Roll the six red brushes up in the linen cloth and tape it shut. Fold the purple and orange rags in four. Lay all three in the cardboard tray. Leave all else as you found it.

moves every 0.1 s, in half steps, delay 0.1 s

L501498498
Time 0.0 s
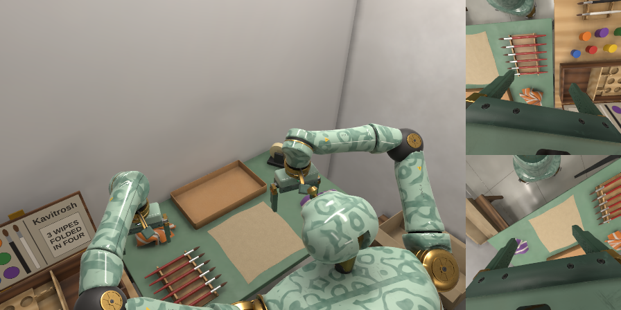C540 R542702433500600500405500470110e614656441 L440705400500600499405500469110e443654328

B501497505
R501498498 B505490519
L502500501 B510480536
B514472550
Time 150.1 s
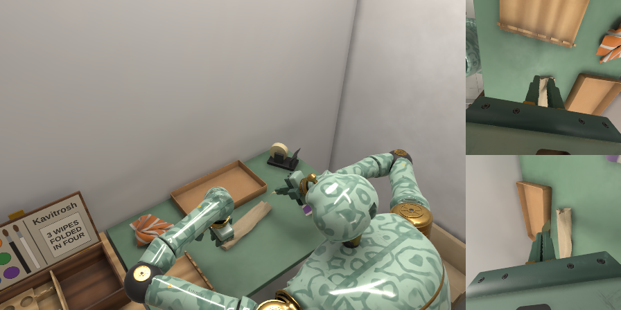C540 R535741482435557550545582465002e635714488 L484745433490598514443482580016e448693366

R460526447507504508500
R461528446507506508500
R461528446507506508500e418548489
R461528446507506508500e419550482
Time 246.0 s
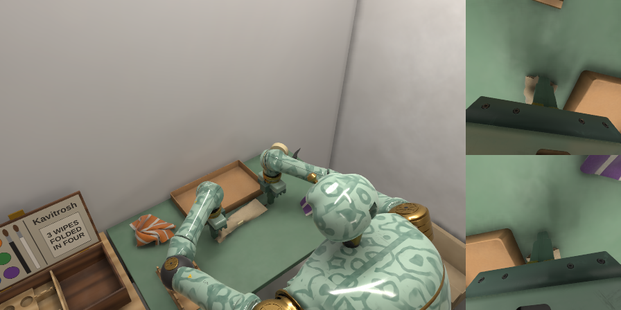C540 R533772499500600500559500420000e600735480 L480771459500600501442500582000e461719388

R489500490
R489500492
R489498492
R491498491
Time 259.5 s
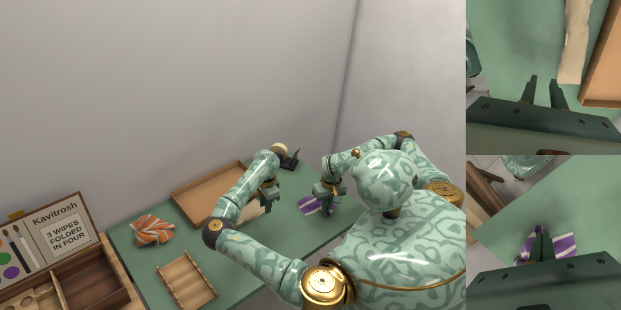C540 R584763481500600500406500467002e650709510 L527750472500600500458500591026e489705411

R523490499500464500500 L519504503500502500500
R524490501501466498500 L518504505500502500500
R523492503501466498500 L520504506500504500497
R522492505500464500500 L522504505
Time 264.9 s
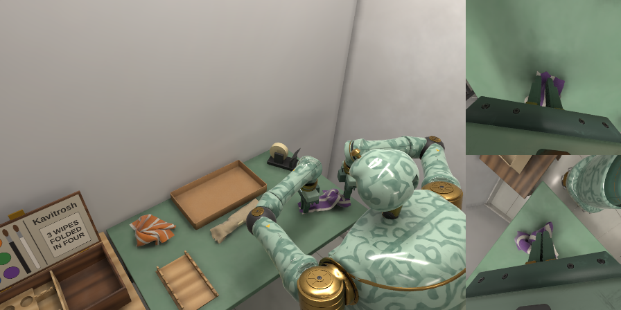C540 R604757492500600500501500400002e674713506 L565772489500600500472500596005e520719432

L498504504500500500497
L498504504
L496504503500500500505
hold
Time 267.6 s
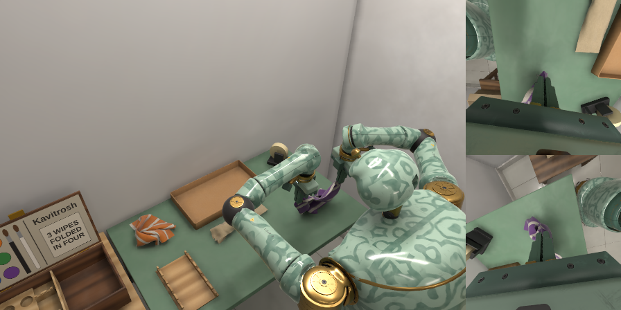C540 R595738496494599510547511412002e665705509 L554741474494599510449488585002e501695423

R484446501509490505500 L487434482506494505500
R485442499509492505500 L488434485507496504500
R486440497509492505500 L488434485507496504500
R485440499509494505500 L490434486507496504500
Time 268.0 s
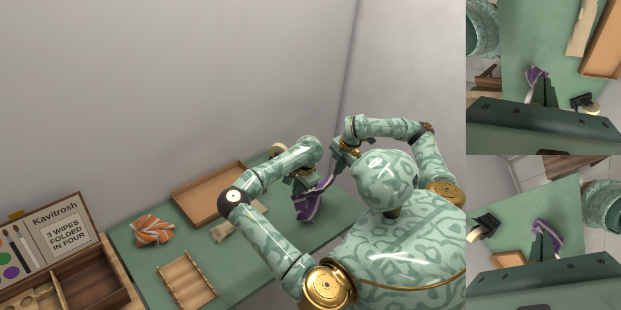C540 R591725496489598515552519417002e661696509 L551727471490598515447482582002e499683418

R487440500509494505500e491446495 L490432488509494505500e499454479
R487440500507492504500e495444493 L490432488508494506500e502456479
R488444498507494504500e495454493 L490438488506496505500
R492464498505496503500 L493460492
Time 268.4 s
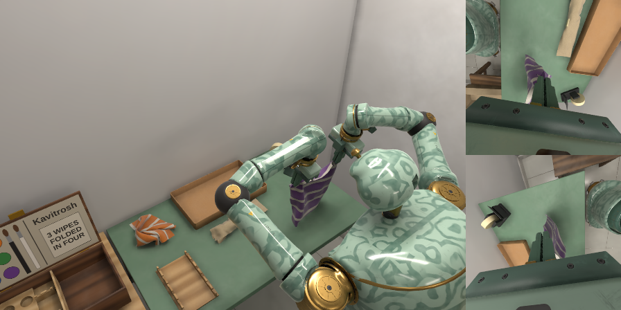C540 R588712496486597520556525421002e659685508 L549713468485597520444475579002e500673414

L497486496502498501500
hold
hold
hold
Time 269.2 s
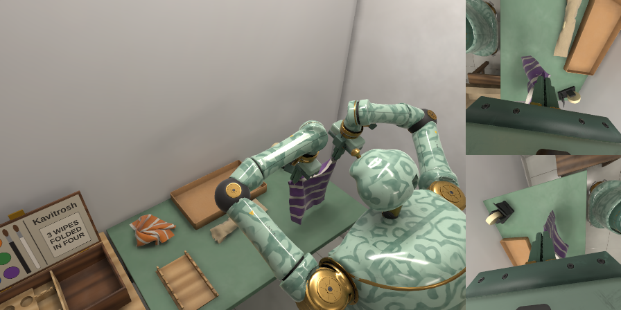C540 R587711496485597521556526421002e659684508 L548711468485597521444474579002e500671413

hold
hold
hold
hold
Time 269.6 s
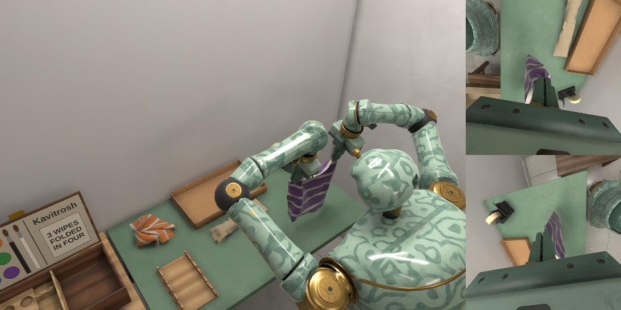C540 R588711496485597521556526421002e659684508 L548711468485597521444474579002e500671413

hold
hold
hold
hold
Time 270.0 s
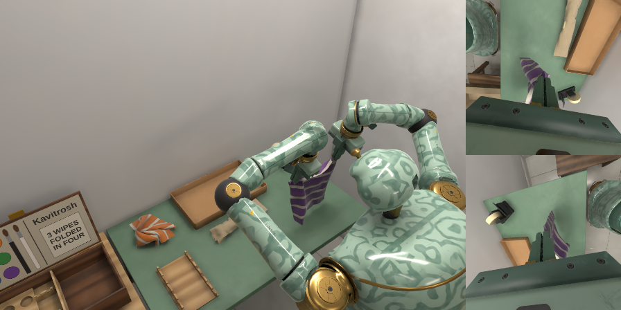C540 R588711496485597521556526421002e659684508 L548711468485597521444474579002e500671413

hold
hold
hold
hold
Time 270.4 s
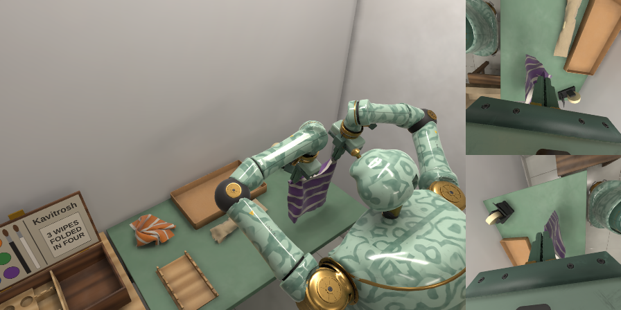C540 R588711496485597521556526421002e659684508 L548711468485597521444474579002e500671413

hold
hold
hold
hold
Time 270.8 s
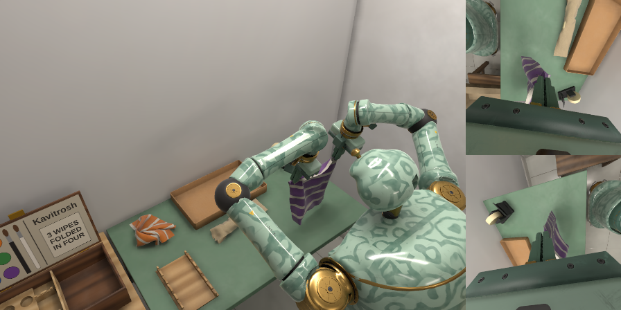C540 R588711496485597521556526421002e659684508 L548711468485597521444474579002e500671413

hold
hold
hold
hold
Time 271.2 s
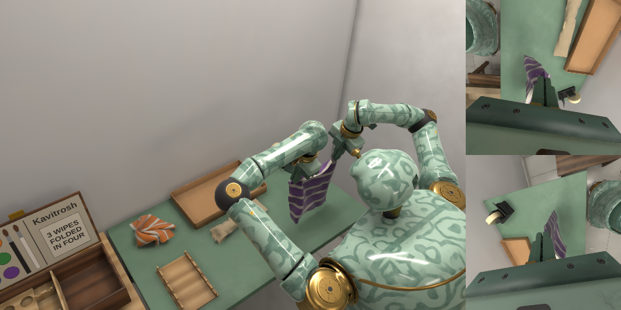C540 R588711496485597521556526421002e659684508 L548711468485597521444474579002e500671413

hold
hold
hold
hold
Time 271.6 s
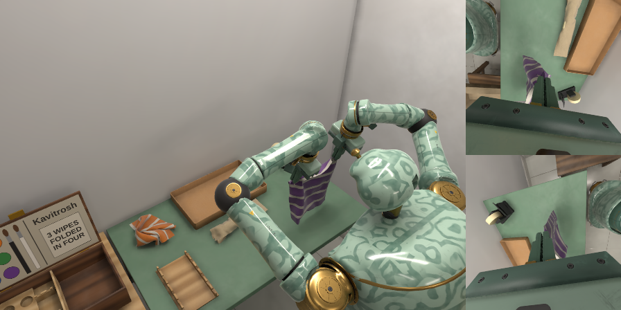C540 R588711496485597521556526421002e659684508 L548711468485597521444474579002e500671413

hold
hold
R504498500 L497500496
R507498504 L494500495
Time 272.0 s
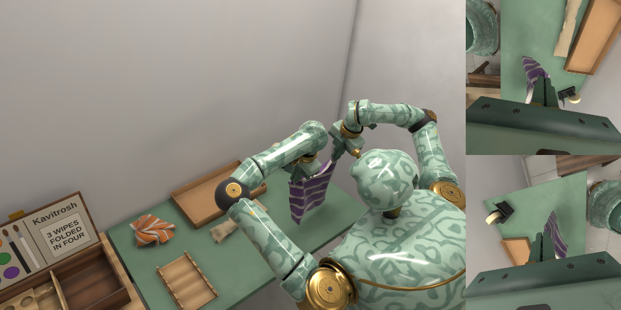C540 R588711496485597521556526421002e659684507 L548711468485597521444474579002e499671413

R507498504 L494498495
R505500503 L494498495
hold
R503498499
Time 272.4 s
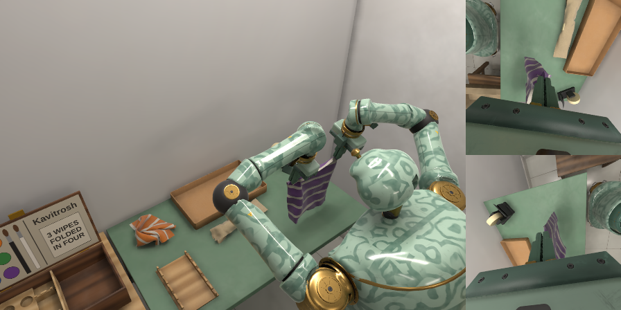C540 R589711497485597521556526421002e660685507 L547711467485597521444474579002e498672412

hold
hold
hold
R500500500
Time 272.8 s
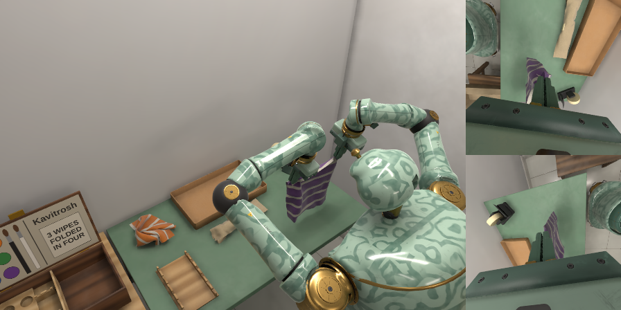C540 R589711497485597521556526421002e661685507 L547711467485597521444474579002e498672412

hold
hold
hold
hold
hold
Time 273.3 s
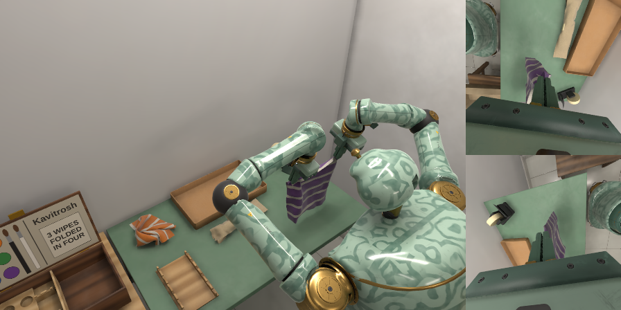C540 R589711497485597521556526421002e661685507 L547711467485597521444474579002e498672412

R514504503 L511504501
R528508508498500499500 L522510505498500499500
R525514513496500498500 L521514511496500498500
R515520519497500496500 L510520516497500496500
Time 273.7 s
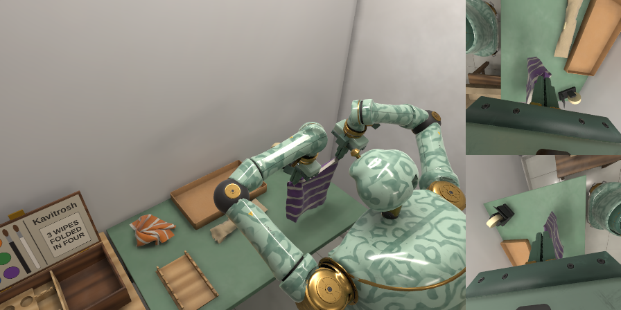C540 R592712498485597520556525421002e665687507 L550713468485597520444475579002e500672414

R500528527497500496500 L495528522497500496500
R489532530 L486532527496500498500
R486532531496500498500 L482534529496500498500
R483530532 L482532531498500499500
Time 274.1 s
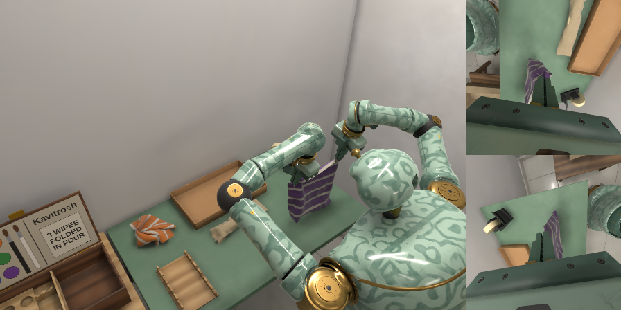C540 R592719504487598517557522420002e664693508 L549719473488598517443479580002e501679418

R482530531499500497500 L480532530498500499500
R482530531499500497500 L478532529496500498500
R479530532497500496500 L475530530496500498500
R479530532 L475530530498500499500
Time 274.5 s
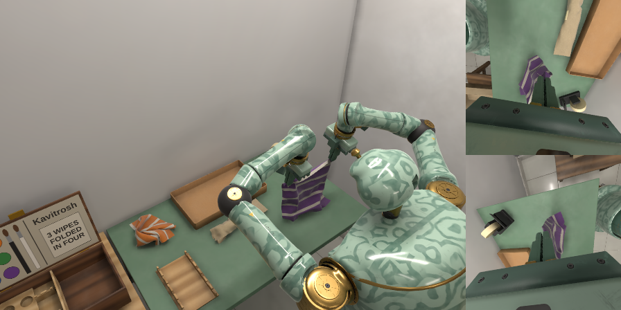C540 R588726511490598515557518420002e660698509 L545726480489598514443482580002e501686420

R477528531498500499500e475532505 L475530530498500499500
R477528531496500498500 L475530530496500498500
R478528534 L477530531496500498500
R478526534499500497500 L476528533499500497500
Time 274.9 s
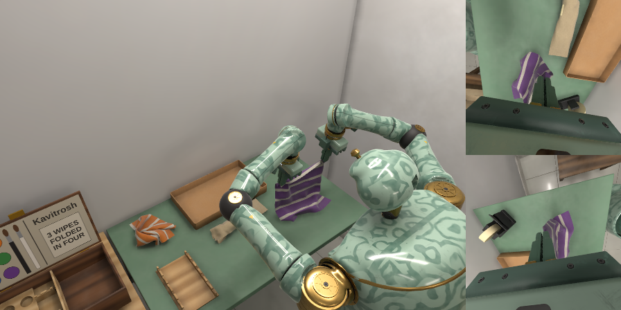C540 R583733518492599512557514419002e655704510 L540733487491599512443485581002e502692423

R479526532497500496500 L474526532497500496500
R476526533497500496500 L474526532496500498500
R475524534496500498500 L473526534496500498500
R475522534496500498500 L473524534496500498500
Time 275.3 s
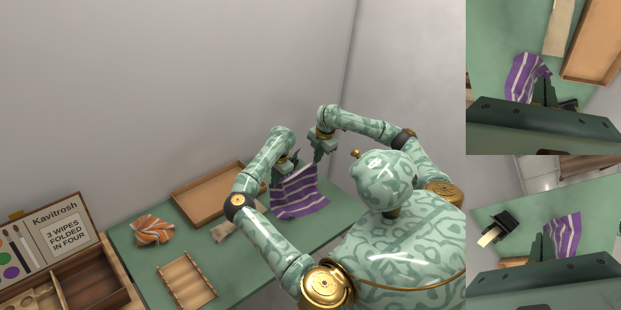C540 R578739525494599509558510419002e648708510 L534739494494599509443489581002e505698426

R475524534497500496500 L473524534496500498500
R478522534499500497500 L475524530496500498500
R487512520 L484516518
hold
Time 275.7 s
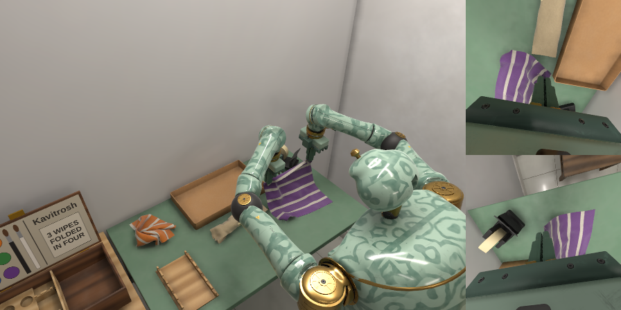C540 R573744532496600506558507419002e641711510 L529744501496600505443493582002e510701429

R501496498500500500500
L499498497
R500500500
R501496498 L500496496
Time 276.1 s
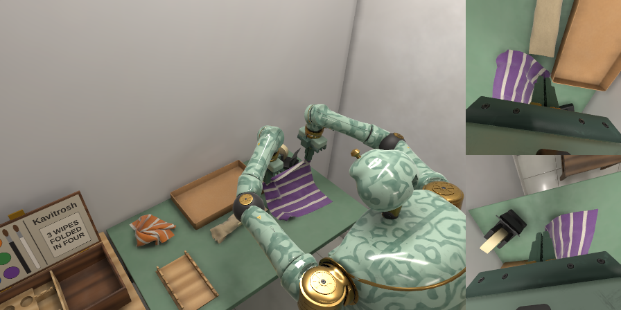C540 R572744532496600506558507419002e641711510 L529744501496600506443493582002e510701429

R507478483504500502500 L505476482504498502500
R512458468507500504500 L509456466505500503500e470482480
R515448458507500504500 L512448456504500505500
R513448457505500503500e517470502 L512448456504500505500
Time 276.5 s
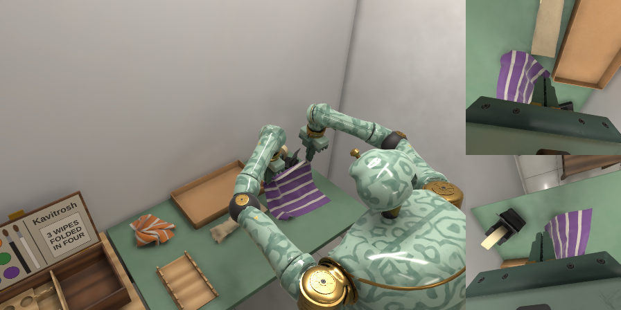C540 R574738528493599509558511419002e645706510 L530738497494599509443489581002e505697425

R513452457505500503500 L511450458504500505500
R512454456505500503500 L510452455504500505500
R511456449505500503500 L509456448504500505500
R509462444504500502500 L507462443504500505500
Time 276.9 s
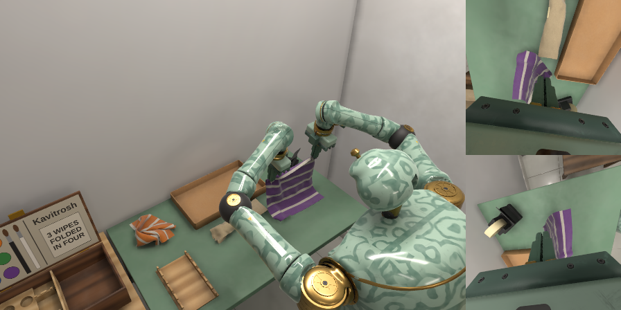C540 R576728519491599514557517420002e649699510 L533728488490599514443483580002e499690419

R509466444504500502500 L506466440503500504500
R509468444504500502500 L508466441504500502500
R510468442504500502500 L508466441504500502500
R508466441504500502500 L506466440503500504500
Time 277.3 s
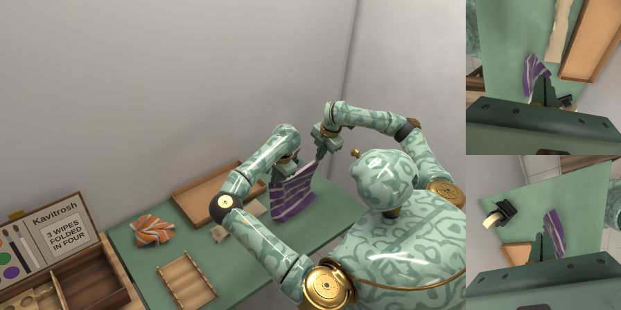C540 R578721507488598517557521420002e651692510 L534721476488598518443479580002e493683412

R508466441504500502500 L506468440503500504500
R508470446504500502500 L506470445503500504500
R507482465 L504480466e493484483
L502492488
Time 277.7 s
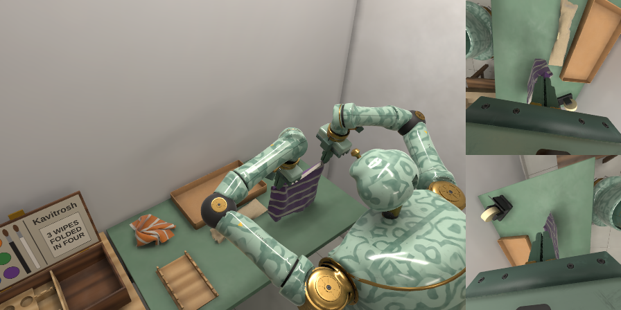C540 R579715495486597520556524421002e651684508 L536715464486597521444475579002e490677405

R500500500500500500500
hold
hold
hold
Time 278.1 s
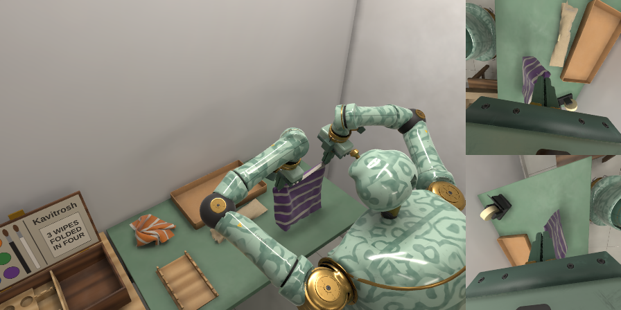C540 R579714495486597520556524421002e650684508 L536714464486597520444476579002e490677405

hold
hold
hold
hold
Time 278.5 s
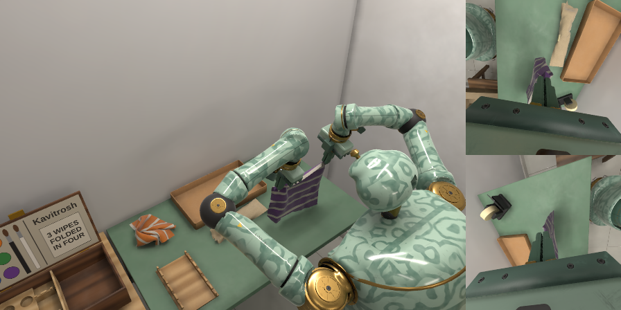C540 R579714495486597520556524421002e650684508 L536715464486597520444476579002e490677405

hold
hold
hold
hold
